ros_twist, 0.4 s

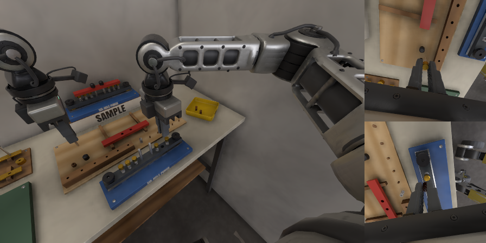R 410 -85 90, 0 0 -100, -94 -33 0, 9. L 460 150 109, 0 0 -100, -94 -33 0, 11. Base. Camera 118 -30 385, 70 -27 -67, -36 -93 0

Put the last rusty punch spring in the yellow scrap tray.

right_twist: {linear: {x: 0.136, y: -0.188, z: 0.005}, angular: {x: 0.00, y: 0.00, z: 0.00}}
right_gripper: {position: 0.000}
left_twist: {linear: {x: 0.000, y: 0.000, z: 0.000}, angular: {x: 0.00, y: 0.00, z: 0.00}}
left_gripper: {position: 0.000}
cmd_vel: {linear: {x: 0.000, y: 0.000}, angular: {z: 0.000}}
